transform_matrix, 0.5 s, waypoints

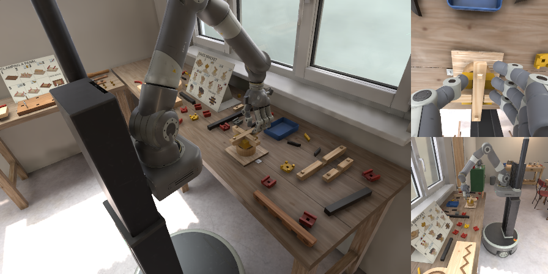R 534 13 132, -11 -5 -99, -13 -99 6, 40, tips 0 -32 176, 30 32 178, 0 32 178, -30 31 178. Base. Camera -184 -590 754, 47 66 -58, 76 -64 -11
matrix: 0.986 -0.127 -0.112 0.534 -0.132 -0.990 -0.045 0.013 -0.105 0.059 -0.993 0.132; gripper: 0.040; thumb: 0.000 -0.032 0.176; index: 0.030 0.032 0.178; middle: 0.000 0.032 0.178; ring: -0.030 0.031 0.178
base: 0.000 0.000 0.000

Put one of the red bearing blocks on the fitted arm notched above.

matrix: 0.985 -0.127 -0.113 0.534 -0.132 -0.990 -0.045 0.014 -0.106 0.059 -0.993 0.166; gripper: 0.047; thumb: 0.000 -0.037 0.175; index: 0.030 0.034 0.178; middle: 0.000 0.034 0.178; ring: -0.030 0.034 0.178
